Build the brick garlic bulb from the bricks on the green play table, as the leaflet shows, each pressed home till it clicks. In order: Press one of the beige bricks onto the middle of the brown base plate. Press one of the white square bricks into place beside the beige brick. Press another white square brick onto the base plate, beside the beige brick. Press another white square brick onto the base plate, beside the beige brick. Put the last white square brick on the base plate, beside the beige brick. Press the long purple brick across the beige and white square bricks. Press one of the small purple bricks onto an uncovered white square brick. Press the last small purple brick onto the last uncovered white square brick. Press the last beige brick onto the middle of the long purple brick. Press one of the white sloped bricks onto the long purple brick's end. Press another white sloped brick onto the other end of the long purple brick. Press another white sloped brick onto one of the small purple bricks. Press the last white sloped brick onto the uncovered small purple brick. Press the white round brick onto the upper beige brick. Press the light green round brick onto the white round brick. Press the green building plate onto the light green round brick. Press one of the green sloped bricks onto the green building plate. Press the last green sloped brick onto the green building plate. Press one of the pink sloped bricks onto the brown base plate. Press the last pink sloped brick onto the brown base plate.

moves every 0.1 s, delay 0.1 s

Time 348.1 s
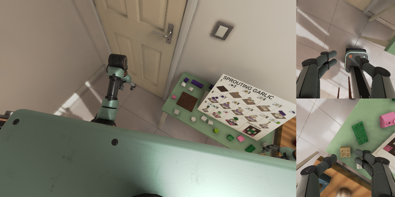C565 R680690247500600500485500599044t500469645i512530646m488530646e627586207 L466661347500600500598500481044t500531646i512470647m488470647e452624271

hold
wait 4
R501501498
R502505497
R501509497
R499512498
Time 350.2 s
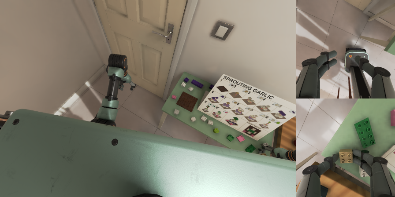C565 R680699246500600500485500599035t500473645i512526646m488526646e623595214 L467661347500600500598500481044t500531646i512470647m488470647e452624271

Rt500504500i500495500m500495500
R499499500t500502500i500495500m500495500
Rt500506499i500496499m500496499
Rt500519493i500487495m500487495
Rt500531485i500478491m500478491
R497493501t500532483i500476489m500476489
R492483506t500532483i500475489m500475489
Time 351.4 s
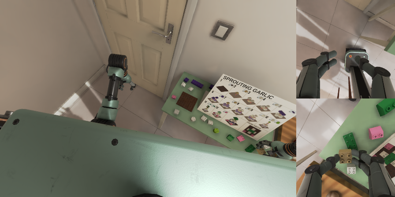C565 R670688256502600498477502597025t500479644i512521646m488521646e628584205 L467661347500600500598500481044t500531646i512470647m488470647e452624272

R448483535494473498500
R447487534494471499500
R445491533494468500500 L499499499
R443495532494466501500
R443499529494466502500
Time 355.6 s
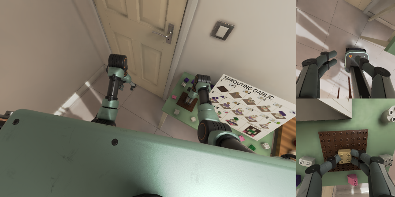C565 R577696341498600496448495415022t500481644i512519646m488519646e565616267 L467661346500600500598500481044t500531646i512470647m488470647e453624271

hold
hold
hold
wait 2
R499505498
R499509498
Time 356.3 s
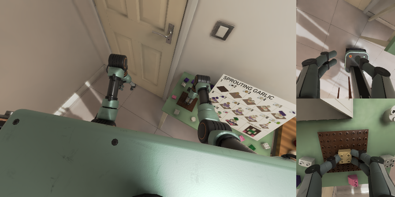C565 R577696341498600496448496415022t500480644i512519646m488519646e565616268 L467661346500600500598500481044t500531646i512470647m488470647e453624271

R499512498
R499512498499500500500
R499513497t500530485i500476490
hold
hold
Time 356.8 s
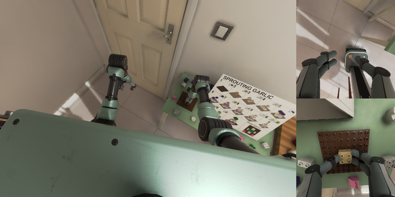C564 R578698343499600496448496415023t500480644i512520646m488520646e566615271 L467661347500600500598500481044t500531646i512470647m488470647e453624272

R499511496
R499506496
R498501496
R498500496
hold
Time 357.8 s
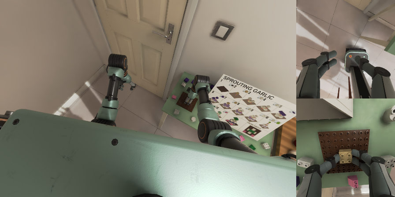C565 R577697341499600496448496415026t500478644i512522646m488522646e565616268 L467661346500600500598500481044t500531646i512470647m488470647e453624271

Rt500498500i500503500m500503500
Rt500497500i500504500m500504500
Rt500494500i500505500m500505500
R500499499t500493501
Rt500494501
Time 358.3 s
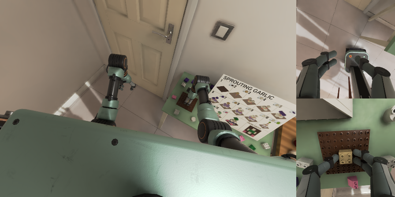C565 R577698341499600495448495415037t500473644i512527646m488527646e565616268 L467661346500600500598500481044t500531646i512470647m488470647e453624271

Rt500498501
R500496499
R500486499
R501474496501501500500
R505463490501503500500
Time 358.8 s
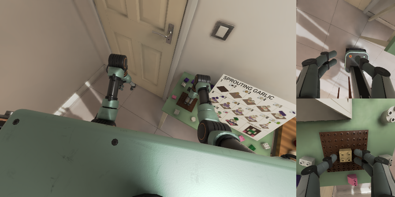C565 R577694341499600496447496415042t500470646i512529646m488528646e565616267 L467661346500600500598500481044t500531646i512470647m488470647e453624271

R511457481501505500500
R519464468502507499500
R527474455502509499500
R533490448501510500500
R536504449501510500500
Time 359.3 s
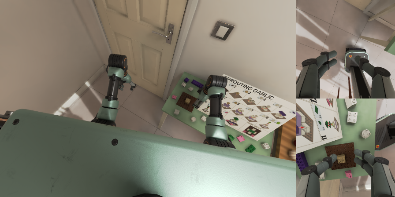C565 R586677325499600500437499422042t500470646i512529646m488528646e569623250 L467661346500600500598500481044t500531646i512470647m488470647e453624271

R532517457500508500500
R526524467500506500500
R516527479500504500500
R507525490
R501515496
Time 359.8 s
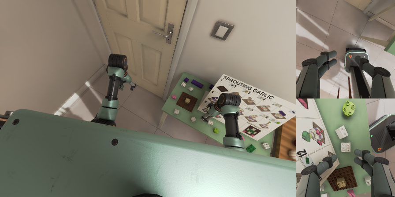C565 R599688308499600500429500430042t500470646i512529646m488528646e583624230 L467661347500600500598500481044t500531646i512470647m488470647e452624271

hold
hold
R500499499
hold
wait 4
R500507499
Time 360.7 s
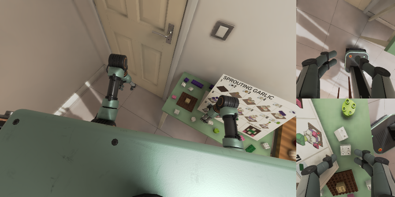C565 R600690308499600500429500430042t500470646i512529646m488528646e583624230 L467661346500600500598500481044t500531646i512470647m488470647e453624271

R501515499
R500517499
R500514499
R500509499
R499505499
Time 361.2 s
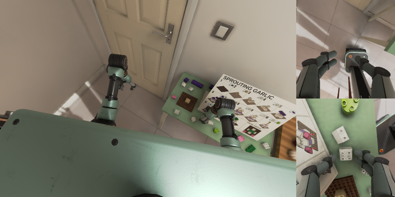C565 R600698307499600500429500430042t500470646i512529646m488528646e582624231 L467661346500600500598500481044t500531646i512470647m488470647e453624271

hold
hold
R500499499
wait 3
Rt500505500i500495500m500495500
hold
Rt500505500
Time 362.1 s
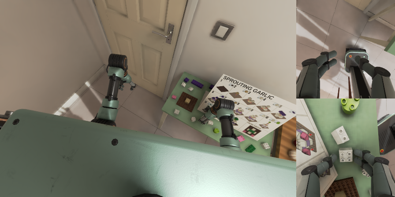C565 R600699307499600500429500430040t500470646i512528646m488528646e582624231 L467661346500600500598500481044t500531646i512470647m488470647e453624271

Rt500505500i500496500m500495500
Rt500505500i500496500m500496500
Rt500505500i500496500m500496500
Rt500504498i500497499m500497499
Rt500514495i500490497m500489497
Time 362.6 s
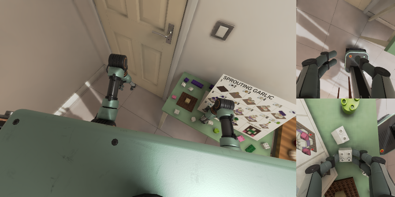C565 R600699307499600500429500430029t500477646i512523647m488522647e582624231 L467661346500600500598500481044t500531646i512470647m488470647e453624271

Rt500524490i500483494m500482494
Rt500526488i500480492m500480492
R498492500t500526488i500479492m500479492
R497480502
R492470508500499499500t500525489
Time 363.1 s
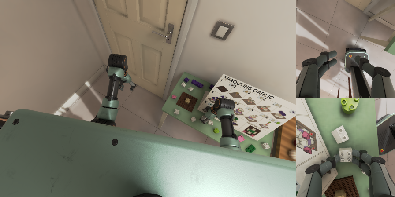C565 R600696308499600500429500430025t500479645i512522646m488521646e582624231 L467661346500600500598500481044t500531646i512470647m488470647e453624271

R482467518500497499500
R472470531501494499500
R465477543500492500500
R460487550499490501500
R460497552499490501500
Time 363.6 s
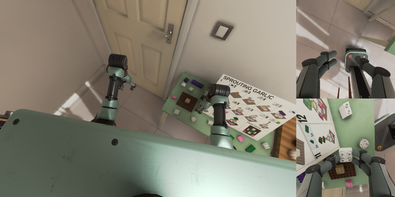C565 R587683323500600501436501423025t500479645i512522646m488521646e573625242 L467661347500600500598500481044t500531646i512470647m488470647e453624271

R463505549499490501500
R467509542499492501500
R474513532499495501500
R484517519
R491515509500499501500
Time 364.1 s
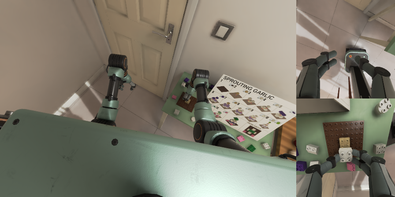C565 R570688345498600497447497415025t500479645i512522646m488521646e561617267 L467661346500600500598500481044t500531646i512470647m488470647e453624270

R496507502
R500501500501500500500
hold
R500499498
hold
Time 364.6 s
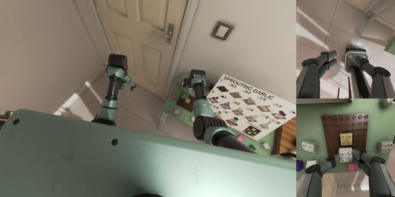C565 R569691347498600498448497415025t500479645i512522646m488521646e561614271 L467661346500600500598500481044t500531646i512470647m488470647e453624271

hold
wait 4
R499502498501500500500
R499506496501500501500
R499509496
R501509498
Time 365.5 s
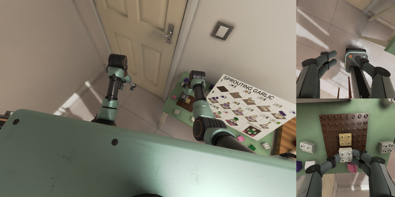C565 R568692346497600498448497415025t500479645i512522646m488521646e561615270 L467661346500600500598500481044t500531646i512470647m488470647e453624271

R501506499
R502503499
R501502498
R500501498
R500502498
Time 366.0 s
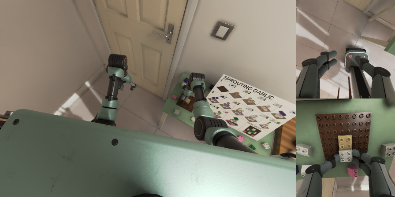C565 R569696346497600499448497415025t500479645i512522646m488521646e561614270 L467661346500600500598500481044t500531646i512470647m488470647e453624271

R500502499
hold
hold
hold
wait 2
R500505499501500501500
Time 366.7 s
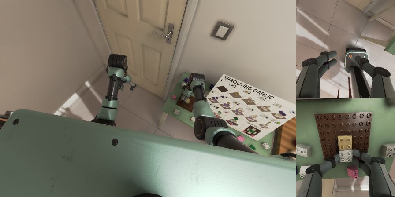C565 R569697346497600498448497415025t500479645i512522646m488522646e562614271 L467661346500600500598500481044t500531646i512470647m488470647e453624271

R501509499502500503500
R501511498
R501512498
R500512498500500500500
R500512498
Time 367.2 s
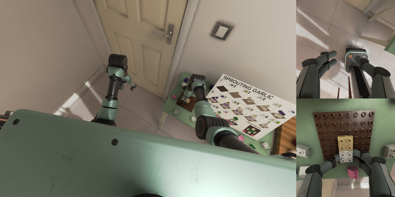C564 R570698347494600501448498415025t500480644i512522645m488522646e563614273 L467661347500600500598500481044t500531646i512470647m488470647e453624272

hold
R500511498
R500505498499500499500
R499500498498500497500
R499499498
hold
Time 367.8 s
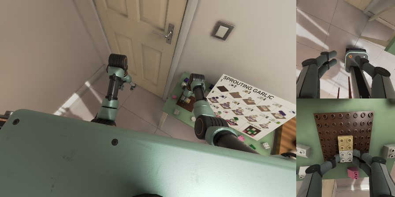C565 R569697346497600499448497415025t500480644i512522646m488522646e562614272 L467661347500600500598500481044t500531646i512470647m488470647e453624271

R500500498
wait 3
Rt500519492i500484495m500484495
Rt500507498i500495499m500494499
Rt500499500i500501500m500501500
Rt500498500i500502500m500502500
Rt500497500i500503500m500503500
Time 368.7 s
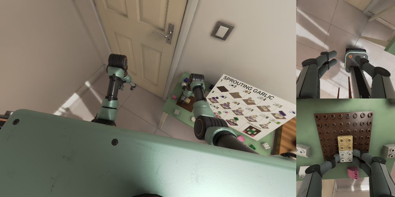C565 R569697346497600499448498415027t500478645i512523646m488523646e562614271 L467661346500600500598500481044t500531646i512470647m488470647e453624271

Rt500496500i500504500m500504500
Rt500494500i500505500m500505500
Rt500492500i500503500m500503500
Rt500494501m500502500
Rt500498500
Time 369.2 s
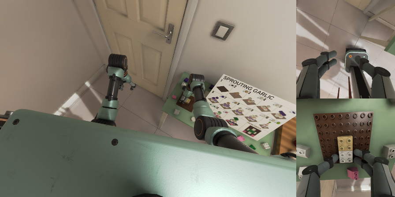C565 R569698346497600499448497415039t500472645i512528646m488528646e562614271 L467661346500600500598500481044t500531646i512470647m488470647e453624271

R500497499
R499487498500503500500t500501500
R498477496500509500500
R500475491500521499500
R503478484500533499500
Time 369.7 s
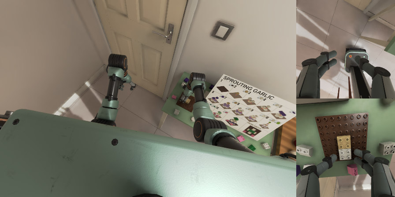C565 R569693345497600499443498418042t500470645i512529646m488529646e561616268 L467661346500600500598500481044t500531646i512470647m488470647e453624270

R505480481500540499500
R506482480500539498500
R506484480500532498500
R505485481499526499500
R503490488499515500500
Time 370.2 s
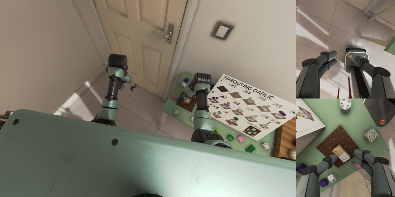C565 R571683336500600501405500468042t500470645i512529646m488529646e559622257 L467661346500600500598500481044t500531646i512470647m488470647e453624271

R501496496
hold
hold
B500499500
B497491502
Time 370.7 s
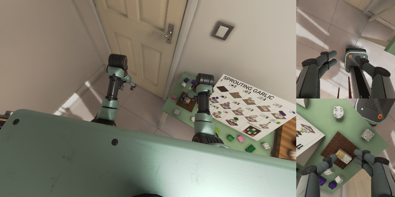C565 R572680333500600500402500481042t500470645i512529646m488529646e559622255 L467661346500600500598500481044t500531646i512470647m488470647e453624271

B491477504
B486463506
B484456507
B485459507
B488470505
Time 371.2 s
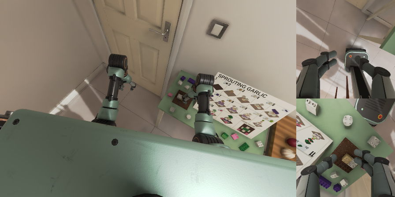C565 R573680333500600500402500481042t500470645i512529646m488529646e560622254 L468661346500600500598500481044t500531646i512470647m488470647e454624270

B494486503
hold
hold
hold
hold
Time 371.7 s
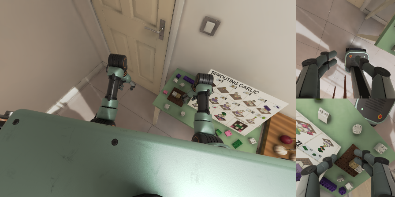C565 R572680334500600500402500481042t500470645i512529646m488529646e559622255 L467661347500600500598500481044t500531646i512470647m488470647e453624271

hold
hold
hold
hold
hold
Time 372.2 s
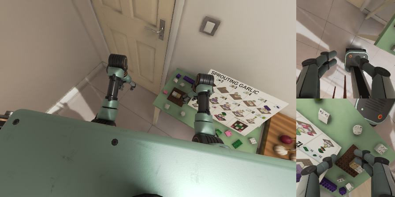C565 R572680334500600500402500481042t500470645i512529646m488529646e558622255 L467661346500600500598500481044t500531646i512470647m488470647e452624271

R509499492
R520499484
R530500477
R536501473
R542501468
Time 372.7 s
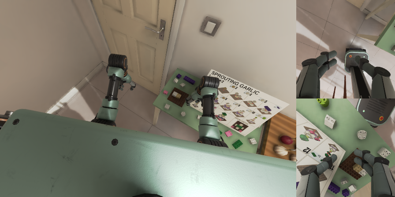C565 R579680328500600500402500481042t500470645i512529646m488529646e564624250 L467661346500600500598500481044t500531646i512470647m488470647e453624271

R545501466
R548501465
R549501464
R548501463
R548502463
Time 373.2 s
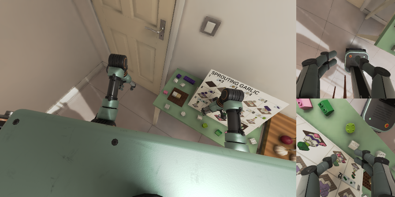C565 R604681310500600500402500481042t500470645i512529646m488529646e588622232 L467661346500600500598500481044t500531646i512470647m488470647e453624271

R547502464
R548502464
R548503465
R549504465
R550504467
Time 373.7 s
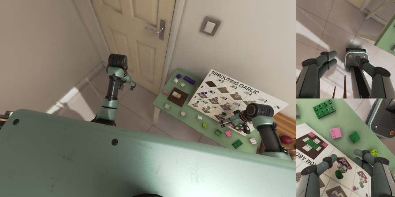C565 R629683292500600500402500481042t500470645i512529646m488529646e611608216 L467661346500600500598500481044t500531646i512470647m488470647e452624271

R551504469
R552505471
R548505474
R544505477
R539505480
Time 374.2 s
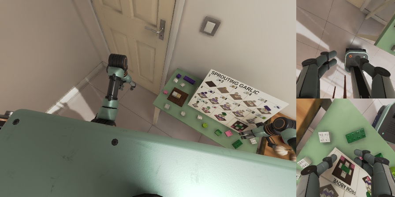C565 R657687276499600500402499481042t500470645i512529646m488529646e623595212 L467661347500600500598500481044t500531646i512470647m488470647e452624271

R530506484
R521507488
R511505493
hold
hold
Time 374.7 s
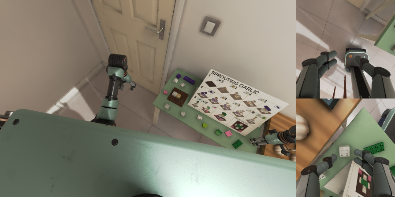C565 R672690268499600500402499481042t500470645i512529646m488529646e623595216 L467661347500600500598500481044t500531646i512470647m488470647e452624271

hold
hold
hold
R499498499
R498498499
hold
